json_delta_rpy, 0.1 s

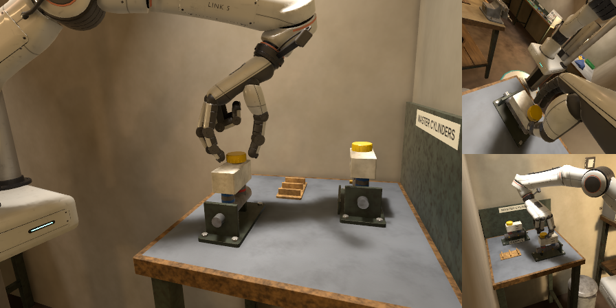R 493 370 152, 0 1 -100, -82 -57 -1, 49, tips 22 31 177, 34 101 178, 9 101 178, -14 58 85, -31 57 77. Base. Camera 795 -132 277, -52 83 -22, 85 52 -6

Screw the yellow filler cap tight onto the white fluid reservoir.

{"arm": {"position": {"x": 0.2, "y": -0.3, "z": 0.0}, "rotation": {"roll": 0.2, "pitch": -0.2, "yaw": 10.3}, "little": {"little_x": 0.8, "little_y": -2.2, "little_z": 2.4}}}
